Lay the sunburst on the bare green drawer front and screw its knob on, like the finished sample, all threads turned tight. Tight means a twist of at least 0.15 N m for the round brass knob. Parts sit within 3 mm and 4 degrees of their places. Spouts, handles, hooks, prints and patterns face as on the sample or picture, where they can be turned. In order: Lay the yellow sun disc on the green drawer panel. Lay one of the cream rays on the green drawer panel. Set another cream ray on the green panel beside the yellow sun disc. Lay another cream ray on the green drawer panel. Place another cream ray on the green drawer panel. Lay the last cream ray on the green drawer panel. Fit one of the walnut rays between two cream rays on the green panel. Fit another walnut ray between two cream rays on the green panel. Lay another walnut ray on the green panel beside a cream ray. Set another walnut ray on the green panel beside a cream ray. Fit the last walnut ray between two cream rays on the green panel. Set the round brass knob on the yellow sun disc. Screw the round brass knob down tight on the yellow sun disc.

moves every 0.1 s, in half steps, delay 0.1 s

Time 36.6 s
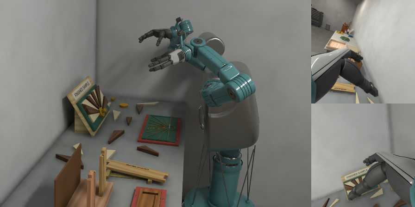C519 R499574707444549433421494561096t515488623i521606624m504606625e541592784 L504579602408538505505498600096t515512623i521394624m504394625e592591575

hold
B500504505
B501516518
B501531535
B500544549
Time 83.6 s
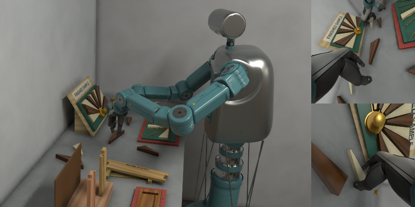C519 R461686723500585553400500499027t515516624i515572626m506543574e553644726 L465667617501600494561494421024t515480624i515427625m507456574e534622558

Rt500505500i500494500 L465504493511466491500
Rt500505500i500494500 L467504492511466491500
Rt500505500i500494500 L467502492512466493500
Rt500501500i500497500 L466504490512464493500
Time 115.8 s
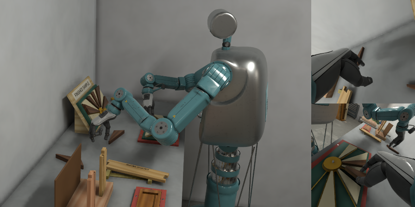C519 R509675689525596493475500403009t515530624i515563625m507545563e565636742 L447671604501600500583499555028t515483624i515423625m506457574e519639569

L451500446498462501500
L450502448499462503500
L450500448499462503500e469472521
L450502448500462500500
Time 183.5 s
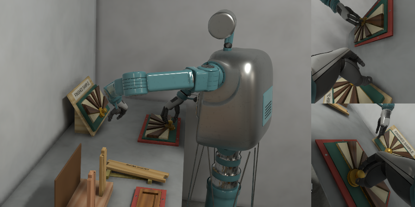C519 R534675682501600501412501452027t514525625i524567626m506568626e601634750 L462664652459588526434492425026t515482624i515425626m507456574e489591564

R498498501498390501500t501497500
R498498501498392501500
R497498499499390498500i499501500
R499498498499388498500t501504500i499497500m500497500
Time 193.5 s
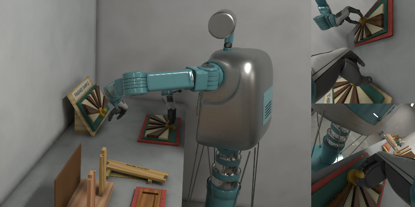C519 R534675682500600500498500400025t515525624i525565626m507565626e588623752 L462664652459588526434492425026t515482624i515425626m507456574e489591564

R501500502500608500500t501512498i498492498m499495498e573536512
R503500501500608500500t502517496i498490497m499493497
R500502500501612502500t502515496m499492497
R500500500501614502500t502515496i499490497m500491496
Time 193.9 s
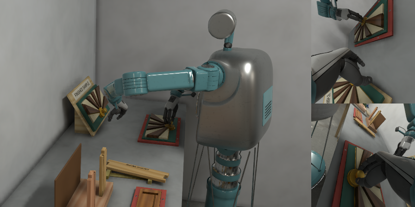C519 R534675682501600500427501432022t514527624i524564626m506565625e600632751 L462664652459588526434492425026t515482624i515425626m507456574e489591564

R500500500499612503500m500492497
R501498502499578503500
R501498502501534502500
hold
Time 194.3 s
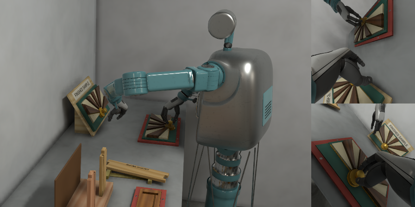C519 R534675682500600499400500490022t515527624i525563626m506564625e602643742 L462664652459588526434492425026t515482624i515425626m507456574e489591564

hold
R500500500500494500500t501512497i498492498m500493498
R500500500500480500500t500505499i499496499m500497499
R500500500500450500500t500499500i500501500m500501500
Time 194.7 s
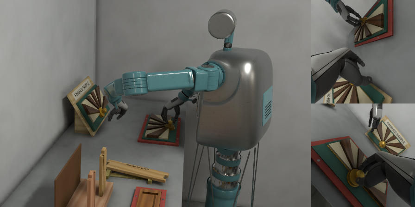C519 R534675682500600500401500488022t515527624i524563626m506564625e602642743 L462664652459588526434492425026t515482624i515425626m507456574e489591564

R502502499500420500500t500499500m500501500
R503502501500400500500t500499500i500502500m500502500
R501502502500392500500t500498500i500502500m500502500
R500500500499392498500t500495500i500505500m500505500
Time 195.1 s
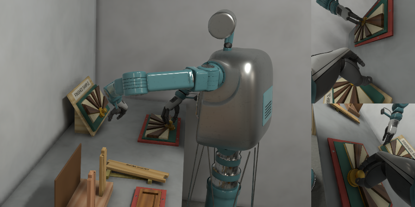C519 R534675682500600501425500433026t515526624i525566626m506567626e599629753 L462664652459588526434492425026t515482624i515425626m507456574e489591564

R500498500499392498500t500496500i500507499m500506499
R500498500499390498500i499506499
R499500498497388499500t500503500i499496500m500497500
R499500498498388501500t500506500i499496500m500496500
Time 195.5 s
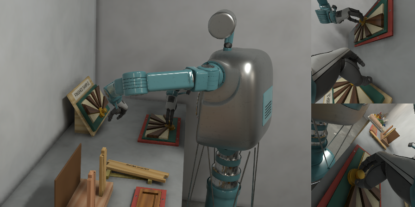C519 R534675683500600501496501400036t515522624i524572625m506572625e584622750 L462664652459588526434492425026t515482624i515425626m507456574e489591564

R501498497500398500500i500496500
R501498497500470500500t500505500i500495500m500495500
R500500500500556500500t500499500
R503502501500602500500i500495500m500496500
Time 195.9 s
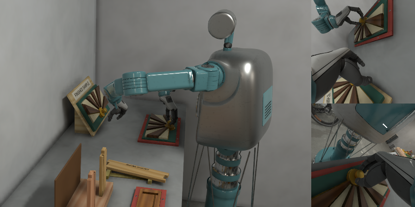C519 R534675682500600500537500407025t514526625i524566625m506566625e580622747 L462664652459588526434492425026t515482624i515425626m507456574e489591564

R503500501500612500500i500500499m500495500
R500500500500612500500t501507499i499497499m500498499
R500500500500610500500t502514497i499495499m500496498e573538509
R501500502499610503500t502518496i499491498m500493497
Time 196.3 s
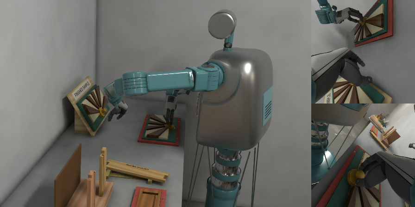C519 R534675682501600501459501409024t514526624i524565625m506565625e595626753 L462664652459588526434492425026t515482624i515425626m507456574e489591564

R500500500499612503500t502516496
R500500500499614503500m500492497
R500498500499612503500
R500498500499578503500
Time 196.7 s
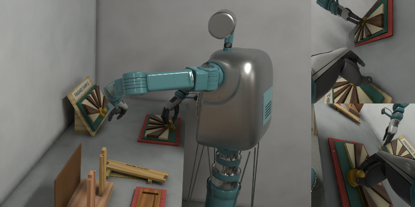C519 R534675682500600500405501467022t515528624i525564625m506565625e603640744 L462664652459588526434492425026t515482624i515425626m507456574e489591564

R500498500500534500500
R500498500500508500500t501513497
Rt501510497i498493498m500494498
Rt501509498i499494499m500495499
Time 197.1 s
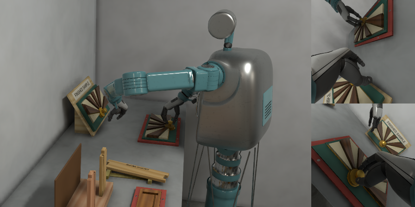C519 R534675682500600500400500492022t515527624i524564625m506565625e603643741 L462664652459588526434492425026t515482624i515425626m507456574e489591564

R500498500500494500500t500504499i500498499m500498499
R500498500500486500500t501500500i501500500m500500499
R500500500500458500500t500499500i500501500m500501500
R502500499500424500500t500499500i500502500m500502500
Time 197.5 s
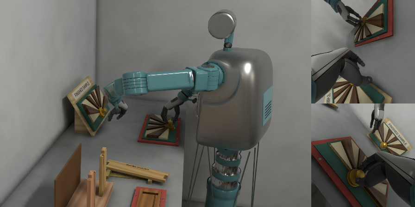C519 R534675682500600500403500477025t515526624i525565626m507566625e603641744 L462664652459588526434492425026t515482624i515425626m507456574e489591564

R502500499500402500500t500498500i500503500m500502500
R500500500500394500500t500496500i500505500m500505500
R498498501497392499500i499505500m500505500
R498498501497392499500
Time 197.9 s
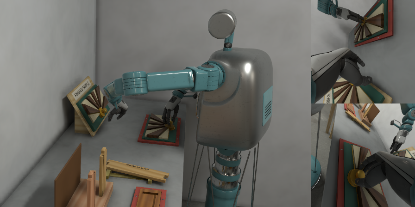C519 R534675682500600501445501416033t515523624i525570626m507571625e597627754 L462664652459588526434492425026t515482624i515425626m507456574e489591564

R498500501498392501500
R500500500500390500500t500502500i500498500m500499500
R501498497499388498500t500506500i500494500m500495500
R501498497499388498500
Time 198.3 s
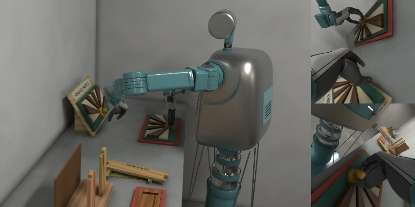C519 R534675683500600500522500403031t515524624i524570626m506571625e581622748 L462664652459588526434492425026t515482624i515425626m507456574e489591564

R502500499500452500500t500505500i500494500m500495500
R500500500500542500500t500499500i500494500m500495500
R503500501502596499500i500499500m500495500
R503502501500610500500m500495500
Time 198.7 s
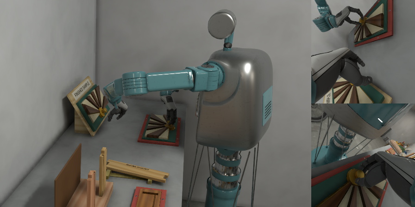C519 R534675682500600500512500401025t514525625i525565626m507566626e583623749 L462664652459588526434492425026t515482624i515425626m507456574e489591564

R498502501501612502500t501507499i499496499m500498499
R500500500500610500500t501513497i499492498m500495497e575534513
R501500502500610500500t501518495i498490497m499493496e568554492
R500500500501610502500
